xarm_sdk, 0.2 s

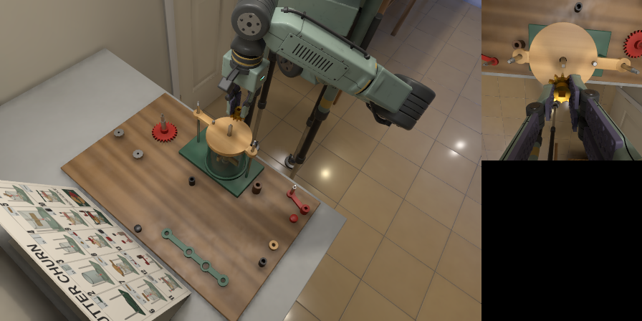R 521 -83 240, 0 0 -100, -21 -98 0, 19. Base. Camera 1025 50 807, -54 -11 -84, -36 93 11
arm.set_servo_cartesian([520.7, -82.5, 239.9, 179.9, 0.3, -12.3])
arm.set_gripper_position(132)
base.move(0.0, 0.0, 0.0)

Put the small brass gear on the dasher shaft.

arm.set_servo_cartesian([522.7, -84.6, 239.9, 179.7, -0.1, -13.5])
arm.set_gripper_position(79)
